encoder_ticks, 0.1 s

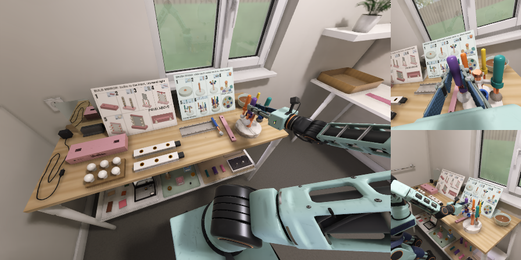R joints -59 -45 -120 120 65 43 42, 421 -343 220, 96 18 -23, 19 -98 0, 24. Torso joints 267. Base. Head -18 47. Camera -4 110 623, 65 -21 -73, -31 -95 0
1372,1532,683,3415,2783,2533,2527,24,267,0,0,2048,1841,2578

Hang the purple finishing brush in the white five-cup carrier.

1363,1523,677,3405,2779,2527,2527,0,267,0,0,2048,1842,2579
